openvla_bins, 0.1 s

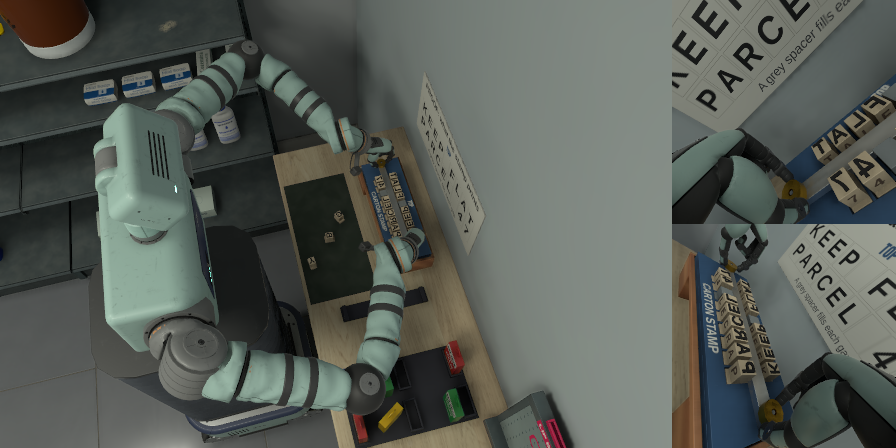R 185 62 1345, 9 40 91, 61 -75 27, 11, tips 13 22 105, 13 56 106, 6 36 62. L 124 -165 1464, 11 42 90, -91 41 -8, 11, tips 13 -22 104, 13 -54 105, 5 -37 53. Base. Camera 1321, -4 -45 -89

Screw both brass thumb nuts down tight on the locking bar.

127 128 128 129 133 138 0 129 133 126 129 123 126 128 128 126 128 128 128 128 128 128 0 128 128 128 128 128 128 128 128 128 128 128 128
